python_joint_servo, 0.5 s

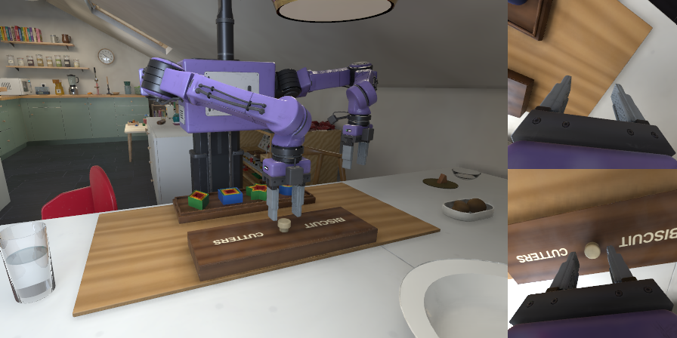R joints 93 7 69 56 78 90 -159, 604 -34 91, 0 0 -100, 1 100 0, 50. L joints 124 74 48 122 65 92 -146, 421 312 130, 0 0 -100, -30 96 0, 70. Torso joints 704. Base. Camera 1150 -332 366, -89 36 -27, 37 93 1
right.servo_j([1.632, 0.117, 1.211, 0.981, 1.363, 1.569, -2.774])
right.gripper.move(0.050)
left.servo_j([2.162, 1.291, 0.835, 2.126, 1.137, 1.611, -2.550])
left.gripper.move(0.070)
torso.move(0.704)
base.move(0.000, 0.000, 0.000)

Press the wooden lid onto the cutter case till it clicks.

right.servo_j([1.596, 0.110, 1.206, 0.967, 1.356, 1.537, -2.763])
